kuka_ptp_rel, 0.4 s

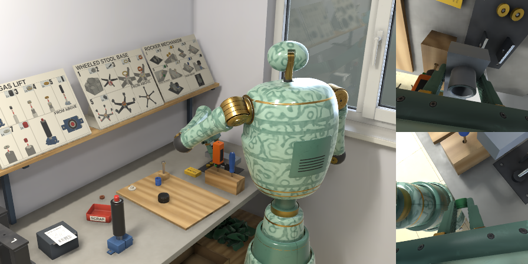R joints 5 17 -38 128 79 -117 -8, 250 -15 109, -10 52 -85, 98 17 -1, 20. L joints 47 33 -51 95 119 -128 -52, 405 161 128, -31 -21 -93, 54 -84 1, 56. Torso joints 368. Base. Camera -1556 1062 1164, 85 -35 -39, -38 -93 0

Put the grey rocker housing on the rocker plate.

R: GRIP(9.6)
L: PTP_REL {A1 5.43, A2 -7.76, A3 -0.40, A4 -14.25, A5 -1.38, A6 -1.22, A7 -4.87}
L: GRIP(40.1)
